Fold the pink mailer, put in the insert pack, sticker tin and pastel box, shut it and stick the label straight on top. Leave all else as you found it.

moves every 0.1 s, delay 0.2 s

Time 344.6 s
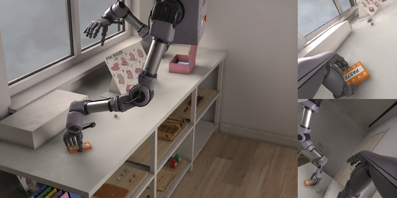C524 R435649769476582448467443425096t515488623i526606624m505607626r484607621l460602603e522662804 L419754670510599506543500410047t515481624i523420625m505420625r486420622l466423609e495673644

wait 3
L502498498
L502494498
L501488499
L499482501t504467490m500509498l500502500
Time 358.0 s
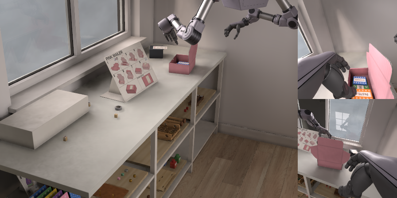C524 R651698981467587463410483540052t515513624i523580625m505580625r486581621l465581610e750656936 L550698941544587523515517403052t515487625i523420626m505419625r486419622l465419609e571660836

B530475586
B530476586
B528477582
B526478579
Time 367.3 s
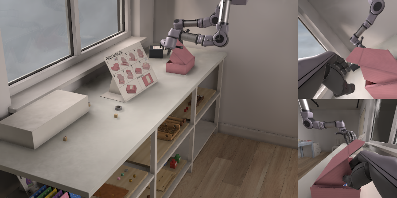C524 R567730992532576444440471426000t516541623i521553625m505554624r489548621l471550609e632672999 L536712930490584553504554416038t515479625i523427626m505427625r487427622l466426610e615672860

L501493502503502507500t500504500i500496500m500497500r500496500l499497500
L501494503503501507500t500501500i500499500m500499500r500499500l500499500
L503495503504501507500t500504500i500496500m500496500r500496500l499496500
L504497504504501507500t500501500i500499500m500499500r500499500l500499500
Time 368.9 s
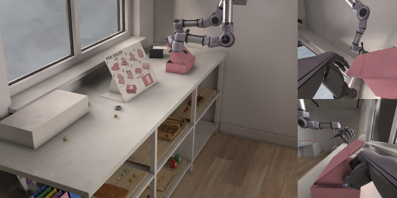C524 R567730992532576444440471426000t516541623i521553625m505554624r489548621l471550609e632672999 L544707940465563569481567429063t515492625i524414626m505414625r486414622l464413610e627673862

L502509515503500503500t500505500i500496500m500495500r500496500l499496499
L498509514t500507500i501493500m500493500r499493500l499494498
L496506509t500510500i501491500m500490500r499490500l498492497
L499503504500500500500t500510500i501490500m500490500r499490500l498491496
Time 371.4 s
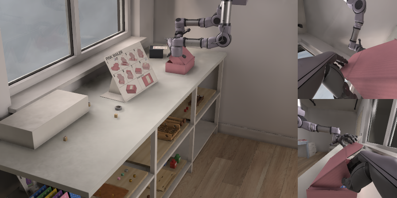C524 R564728994521579442435466432012t516534624i522561625m505560624r488556621l470558609e637674999 L542715953462558572478570432096t515512623i526393624m505393625r484394622l460398603e624676877

R499492512505512512500t500497501l499505500 Lm500503501
R504493516507511512500i500501500
R509495519508511512500t500499500
R512495520509511511500
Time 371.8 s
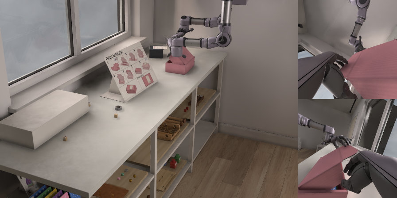C524 R562724998497584446431459440020t515529625i522565626m505564625r488566622l468566609e650675999 L542715953462558572478570432096t515512623i526394624m505393625r484394622l460398603e624676877

R514495518508510510500m500501500 L500501501499500500500
R519492510505506509500t500497500i500503500m500503500r500502500l499503500 L496504501497502499500
R526489502502501508500t500499500i500501500m500501500r500501500l500501500 L493507502495503498500
R530488497500498507500t500496500i500504500m500504500r500504500l499504500 L490508502494504497500
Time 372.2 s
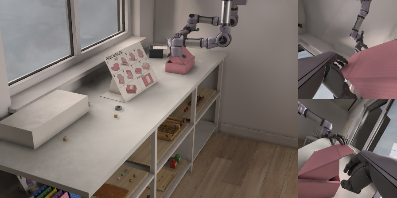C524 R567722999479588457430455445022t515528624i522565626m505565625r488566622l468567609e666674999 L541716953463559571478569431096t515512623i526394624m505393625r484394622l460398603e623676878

R530488496499498507500t500499500i500501500m500501500r500501500l500501500 L491509502494504497500
R530488494498498507500t500496500i500504500m500504500r500504500l499504500 L490509502494504497500m500503500
R528488492498497507500t500499500i500501500m500501500r500501500l500501500 L491509502493504497500
R523490486497496507500t500496500i500504500m500504500r500504500l499503500 L492509502493504497500
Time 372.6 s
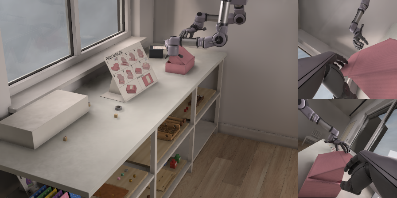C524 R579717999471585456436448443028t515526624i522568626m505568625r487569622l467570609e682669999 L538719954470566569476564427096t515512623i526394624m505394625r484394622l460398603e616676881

R518493477497496508500t500499500i500501500m500501500r500501500l500501500 L492509502493503497500m500503501
R511497465496496509500t500496500i500504500m500504500r500503500l499503500 L493509501494503497500
R505500455495495509500t500499500i500501500m500501500r500501500l500501500 L494509501493503496500m500502501
R500503448494494508500t500496500i500504500m500504500r500504500l499504500 L493510501493503496500
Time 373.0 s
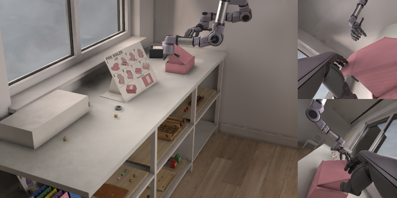C524 R587713995464579451445439442034t515523624i523571626m505572625r487572622l467572609e690667999 L535723954476573564475559423096t515512623i526394624m505395625r484394622l460398603e611676885

R499507447494494505500t500499500i500501500m500501500r500501500l500501500 L493510502493503497500
R498513449493495498500t500496500i500504500m500504500r500503500l499504500 L493510502493504497500
R497520451493497491500t500493500i501506500m500506500r499506500l499506500 L494509502493504497500
R495524453493498486500t500491500i501508500m500508500r499508500 L494510501494502497500m500501500
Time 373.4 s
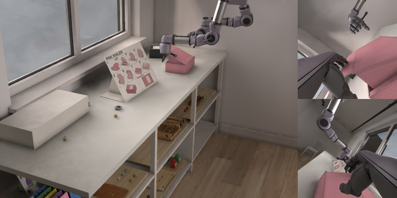C524 R587716973463572442454431444040t515520624i523575626m505575625r487575622l466575609e686672996 L532728955483580558474553419096t515512623i526394624m505394626r484394622l460398603e605675889

R495526455493498484500l499505500 L496511501494501496500
R493525462494498483500 L496511501493501496500
R490524473495498484500 L496511501493502496500
R489520488496499487500 L497511501493502496500
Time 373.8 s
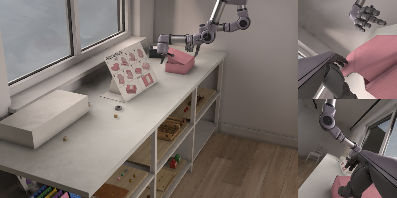C524 R585726954480572434441437449056t515511624i524582626m505582625r486582622l465582609e675673977 L531732955489585551474547416096t515512623i526394624m505394625r484394622l460398603e599674893

R488517498496500489500 L497512501493502496500
R488515504497500490500 L497512502493501497500
R488513505498500491500 L497511501493501497500i500502500
R492508503499500495500 L498507501
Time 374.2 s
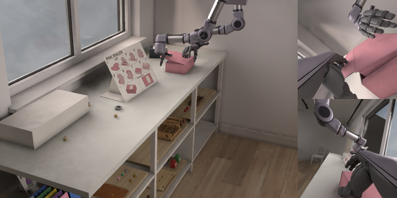C524 R581734951493570429431445452057t515511624i524582626m505583625r486583622l464583609e665675978 L530737955495590543474540412096t515512623i526394624m505394625r484394622l460398603e594672897

L499503500498501499500
Li499505502m500500501
Li499508503
Li499509503
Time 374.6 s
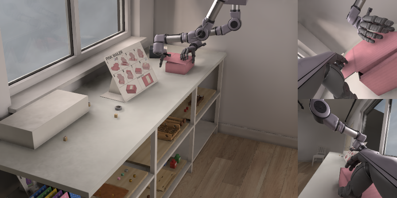C524 R579736952496570429429448453057t515511624i524582626m505583625r486583622l464583609e662675980 L529739955497592540474538411096t515512623i526395624m505394626r484394622l460398603e592671899

Lm500499499
Li499506501
hold
Li500505501
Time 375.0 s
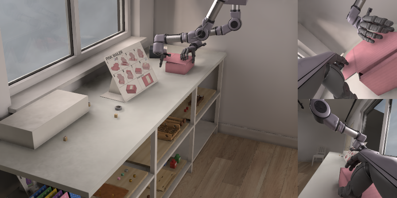C524 R579736952496570429429448453057t515511624i524582626m505583625r486583622l464583609e662675979 L529739955497592540474538411096t515512623i525402626m505394625r484394622l460398603e592671898

hold
Li500505501
Li499506501
hold
Li500504501
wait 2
Li500504501
hold
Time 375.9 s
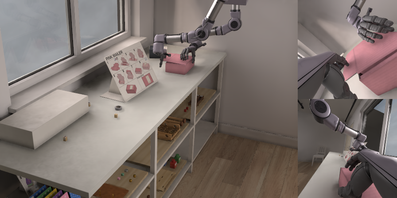C524 R579736952496570429429448453057t515511624i524582626m505583625r486583622l464583609e662675979 L529739955497592540474538411096t515512623i525405627m505393625r484394622l460398603e592671899

Li500502500
hold
Li500501500
Li500502501
Li500503501
Li500501500
hold
Li500499499
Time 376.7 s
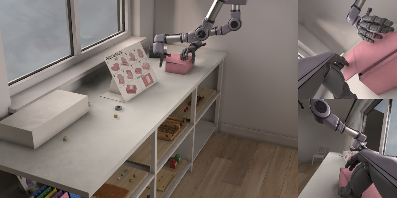C524 R579736952496570429429448453057t515511624i524582626m505583625r486583622l464583609e662675979 L529739955497592540474538411096t515512623i525405627m505393625r484394622l460398603e592671898

hold
Li500501501
Li500503501
Li500502500
Li500500499
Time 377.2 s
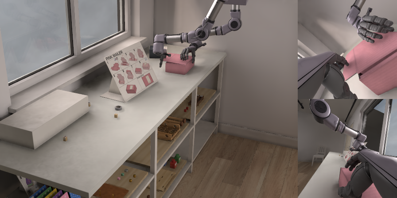C524 R579736952496570429429448453057t515511624i524582626m505583625r486583622l464583609e662675979 L529739955497592540474538411096t515512623i525404627m505393625r484394622l460398603e592671898

Li500499500
Li500502501
hold
Li500501500
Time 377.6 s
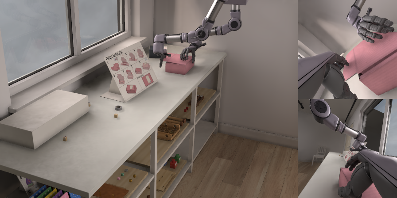C524 R579736952496570429429448453057t515511624i524582626m505583625r486583622l464583609e662675979 L529739955497592540474538411096t515512623i525403626m505393625r484394622l460398603e592671898

Li500499500
R499500500500501500500 L500501500
R496500499500503499500 L499506502497499500500i500499500
R492500498499505498500 L497511505495497500500
R490501498499506498500 L496515507494497499500i500499499
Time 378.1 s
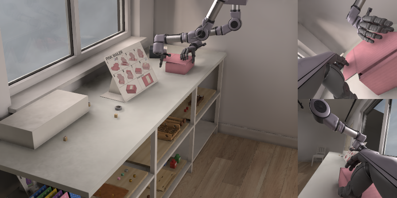C524 R578736952495570429428448454057t515511624i524582626m505583625r486583622l464583609e662675979 L529740955497592538474536410096t515512623i525403627m505393625r484394622l460398603e592671899

R490501498499505498500 L496515505494497499500
R494500499 L500516503494499498500
R499501500500501499500 L504516500493501496500i499505501
L506516498493502494500
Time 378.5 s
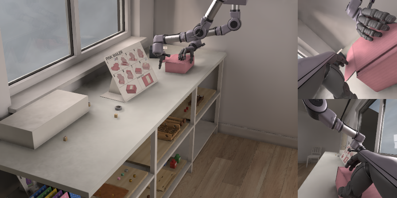C524 R574736951492569428424449460057t515511624i524582626m505583625r486583622l464583609e661675978 L527745957498595532478531407096t515512623i526398625m505393625r484394622l460398603e589669903

L508514497493502494500i499508502
L511513495493502494500i499509502
L511511495493502495500i499511503
Rt500501500 L510509495495502496500i499512503
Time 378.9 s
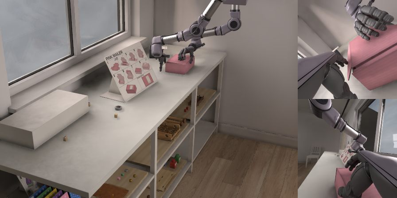C524 R574736951492569428424450460057t515511624i524582626m505583625r486583622l464583609e661675978 L530749956507597525479526406096t515512623i526397625m505393625r484394622l460398603e584666906

Rt500501500
hold
Rt499502500 L507507497
hold
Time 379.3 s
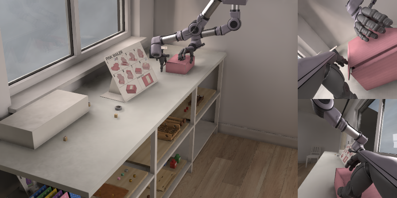C524 R574736951492569428424450460057t516510624i524582626m505583625r486583622l464583609e661675978 L531749955510597523479525405096t515512623i526397625m505393625r484394622l460398603e582665906

hold
hold
R501500500500500500500t498502500
Rt498503500
hold
hold
hold
R501500499
hold
Rt498502500
hold
Rt497503500
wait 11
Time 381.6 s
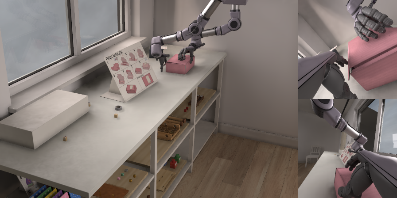C524 R574736951492569428423450460057t515511624i524582626m505583625r486583622l464583609e661675977 L531749955510597523480525405096t515512623i526397625m505393625r484394622l460398603e583665906

hold
hold
Rt498502500
hold
hold
hold
hold
hold
hold
hold
Rt499503499
hold
hold
hold
Rt498502500
hold
hold
hold
Rt498502501
hold
hold
hold
hold
hold
hold
hold
hold
Rt498503499
hold
hold
hold
hold
hold
hold
hold
Rt497502500
hold
Rt497501500
hold
Rt498502500
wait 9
Rt498502501
hold
hold
Rt498503500
hold
Rt498504499
hold
hold
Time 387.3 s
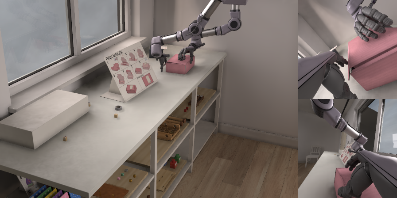C524 R574736951492569428423450460056t515511625i524582626m505583625r486583622l464583609e661675977 L531749955510597523479525405096t515512623i526397625m505393625r484394622l460398603e583665906

R503499499503500507500 L502506499495501503500
R505498498506500514500 L498505502494499505500
R507498497508499518500 L495503504493499506500
R506498497507499518500 L492501504493499506500
R507498497507499518500t500501500 L490500504493498507500
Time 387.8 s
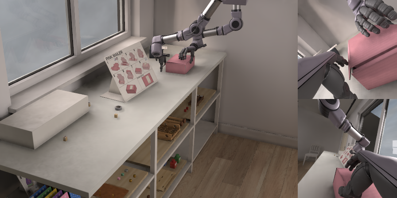C524 R576736951481572433432442456055t514513624i524582626m505583625r486583622l464583609e665674976 L529750956506598519480520404096t515512623i525402626m505393625r484394622l460398603e584666908

R507498498507500518500 L491500504495498506500
R506498498507500518500 L498502502496499501500i500501500
R505498498507500517500t500500499 L503503499497500497500i500499500
R503499498505500511500t500500499 L506498498500501497500i500498500
